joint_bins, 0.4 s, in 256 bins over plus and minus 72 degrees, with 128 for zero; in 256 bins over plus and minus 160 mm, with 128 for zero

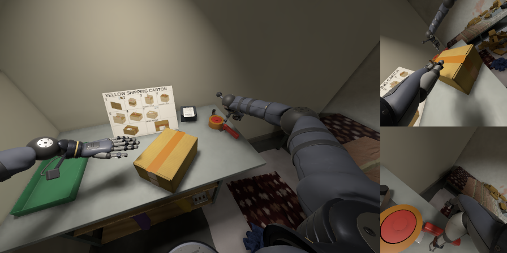R joints 83 46 -100 59 -126 74 -73, 666 -497 874, 14 2 -99, 16 -99 0, 69, tips 15 -12 123, 15 101 125, 6 43 74, -10 40 66, -22 39 60. L joints 91 57 -107 96 -39 41 109, 525 163 930, 6 -27 -96, -17 95 -28, 30, tips 56 -104 74, 27 -144 97, 4 -153 102, -17 -145 98, -40 -123 85. Torso joints 679. Base. Head -19 41. Camera 130 -27 1398, 71 -24 -66, -32 -95 0

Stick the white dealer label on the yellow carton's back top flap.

128 123 128 127 128 128 128 185 128 128 128 128 128 128 128 128 128 128 128 128 128 128 128 129 136 127 134 126 126 129 78 128 128 128 128 128 128 128 128 128 128 128 128 128 128 128 128 135 128 125 128 128
